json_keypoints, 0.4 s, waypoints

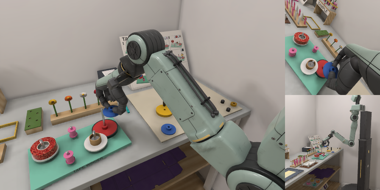R 434 277 142, 0 -1 -100, 78 62 -1, 6, tips 23 38 129, 24 74 131, 8 54 77, -13 51 68. Base. Camera -12 271 483, 82 -18 -54, -21 -98 0
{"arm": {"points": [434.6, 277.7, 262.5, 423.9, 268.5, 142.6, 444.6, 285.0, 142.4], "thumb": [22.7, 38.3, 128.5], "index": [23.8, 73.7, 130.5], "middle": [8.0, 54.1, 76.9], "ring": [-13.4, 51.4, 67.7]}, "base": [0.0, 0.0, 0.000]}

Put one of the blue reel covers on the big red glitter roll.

{"arm": {"points": [416.5, 426.4, 261.5, 409.7, 419.2, 141.5, 423.8, 433.4, 141.5], "thumb": [23.1, 42.2, 127.1], "index": [24.8, 70.0, 129.3], "middle": [8.0, 53.6, 77.3]}, "base": [-0.1, 0.0, 0.000]}
